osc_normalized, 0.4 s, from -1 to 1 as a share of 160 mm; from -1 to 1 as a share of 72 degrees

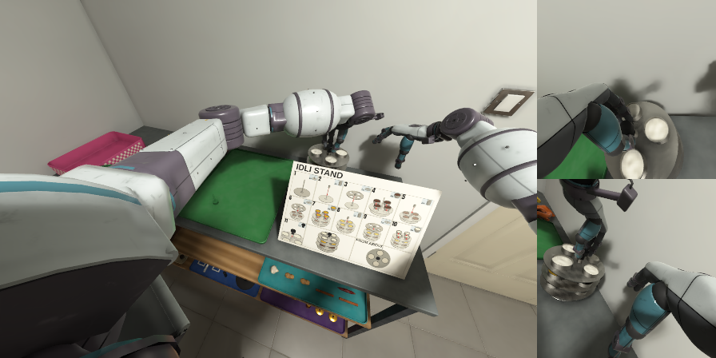R 959 103 194, 11 18 -98, 52 83 21, 119, tips 21 -14 152, 30 130 154, 6 130 154. L 872 313 173, -1 1 -100, -55 -84 0, 26, tips 22 -34 153, 34 -80 155, 8 -80 154. Base. Head 42 43. Camera 160 55 629, 54 49 -69, 67 -74 0

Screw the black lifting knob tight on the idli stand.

[0.000, 0.000, 0.000, 0.000, 0.000, 0.000, -1.00, 0.000, 0.000, 0.000, 0.000, 0.000, 0.000, 0.000, 0.000, 0.000, -0.001, 0.005, -0.002, 0.000, -0.003, -0.581, 0.82, -0.004, -0.018, -0.006, 0.001, 0.018, -0.009, 0.001, 0.005, -0.006, 0.000, 0.000, 0.000, 0.000, 0.000]
